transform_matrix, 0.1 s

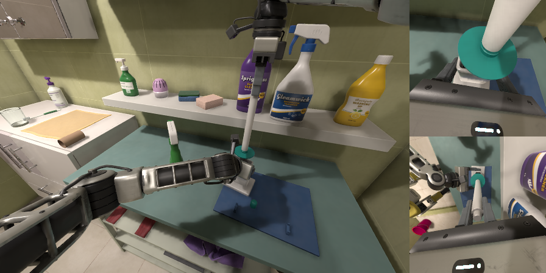R 549 -117 398, 0 1 -100, 97 -24 0, 21. L 549 -115 111, 67 -41 -61, -52 -85 0, 79. Base. Camera 129 4 514, 84 4 -55, 5 -100 0
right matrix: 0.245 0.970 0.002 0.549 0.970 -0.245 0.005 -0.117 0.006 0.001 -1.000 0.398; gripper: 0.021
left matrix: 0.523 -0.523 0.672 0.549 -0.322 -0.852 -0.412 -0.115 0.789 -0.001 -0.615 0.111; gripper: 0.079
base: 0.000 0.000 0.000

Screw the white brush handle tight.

right matrix: 0.652 0.758 0.003 0.549 0.758 -0.652 -0.005 -0.117 -0.002 0.005 -1.000 0.398; gripper: 0.015
left matrix: 0.523 -0.524 0.672 0.549 -0.322 -0.852 -0.413 -0.115 0.789 0.000 -0.614 0.111; gripper: 0.071
